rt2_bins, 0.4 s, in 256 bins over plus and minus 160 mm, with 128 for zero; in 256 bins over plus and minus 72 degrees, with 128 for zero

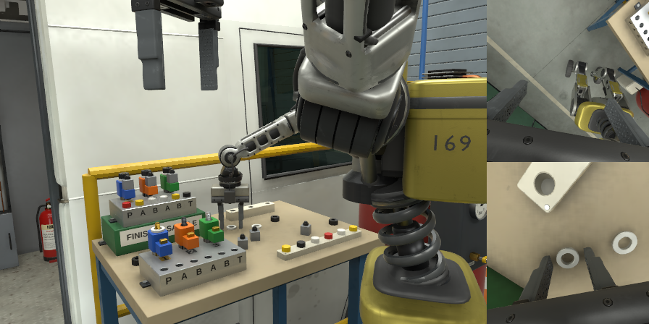R 449 -358 13, 0 0 -100, -94 -35 0, 45. L 225 257 412, 0 0 -100, 0 -100 0, 110. Base. Camera 0 643 391, 37 -91 -17, -93 -37 -2

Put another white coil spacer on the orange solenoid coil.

0 128 128 130 128 128 128 255 128 128 128 128 128 128 0 128 128 128
